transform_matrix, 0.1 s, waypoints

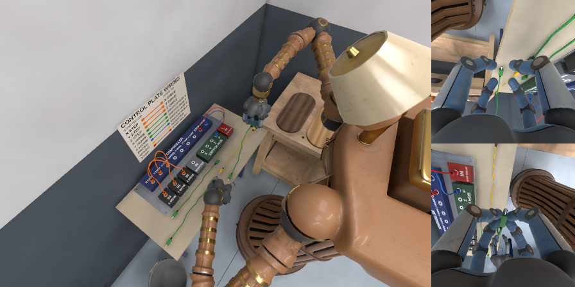R 421 -203 310, 0 -1 -100, -75 66 -1, 13, tips 0 -16 176, 15 8 175, 3 17 174, -12 -8 174. L 421 128 79, 9 -49 -86, 59 72 -36, 43, tips 0 31 179, 31 -1 179, 0 -31 179, -31 0 179. Base. Camera 230 510 1221, 28 -46 -84, -86 -50 -1
right matrix: -0.664 -0.748 0.001 0.421 -0.748 0.664 -0.008 -0.203 0.006 -0.006 -1.000 0.310; gripper: 0.013; thumb: 0.000 -0.016 0.176; index: 0.015 0.008 0.175; middle: 0.003 0.017 0.174; ring: -0.012 -0.008 0.174
left matrix: -0.802 0.591 0.085 0.421 0.481 0.724 -0.495 0.128 -0.354 -0.356 -0.865 0.079; gripper: 0.043; thumb: 0.000 0.031 0.179; index: 0.031 -0.001 0.179; middle: 0.000 -0.031 0.179; ring: -0.031 0.000 0.179
base: 0.000 0.000 0.000

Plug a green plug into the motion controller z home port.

right matrix: -0.718 -0.696 -0.003 0.412 -0.696 0.718 0.001 -0.150 0.001 0.003 -1.000 0.336; gripper: 0.000; thumb: 0.001 0.009 0.158; index: -0.022 -0.019 0.144; middle: -0.005 -0.017 0.148; ring: 0.017 0.020 0.150
left matrix: -0.802 0.591 0.086 0.421 0.481 0.724 -0.495 0.127 -0.355 -0.356 -0.865 0.079; thumb: 0.000 0.032 0.178; middle: 0.000 -0.032 0.178; ring: -0.032 0.000 0.179
base: 0.000 0.000 -0.001
